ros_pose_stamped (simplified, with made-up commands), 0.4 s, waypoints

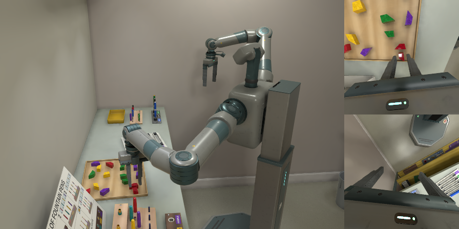R 469 -358 304, 0 0 -100, 0 100 0, 128. L 357 570 58, 0 0 -100, -60 -80 0, 36. Base. Camera -452 1459 886, 52 -77 -38, -83 -56 0
right_pose: {position: {x: 0.4695, y: -0.3578, z: 0.3042}, orientation: {x: 0.000, y: -1.000, z: 0.000, w: 0.001}}
right_gripper: {position: 0.1280}
left_pose: {position: {x: 0.3568, y: 0.5696, z: 0.0582}, orientation: {x: -0.949, y: 0.315, z: 0.000, w: 0.001}}
left_gripper: {position: 0.0360}
base: {forward: 0.0000, left: 0.0000, turn_left: 0.000}

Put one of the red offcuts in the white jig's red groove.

right_pose: {position: {x: 0.4695, y: -0.3577, z: 0.3042}, orientation: {x: 0.000, y: -1.000, z: -0.001, w: 0.001}}
left_pose: {position: {x: 0.3568, y: 0.5713, z: 0.0294}, orientation: {x: -0.949, y: 0.315, z: 0.000, w: 0.001}}
base: {forward: 0.0000, left: 0.0001, turn_left: 0.000}
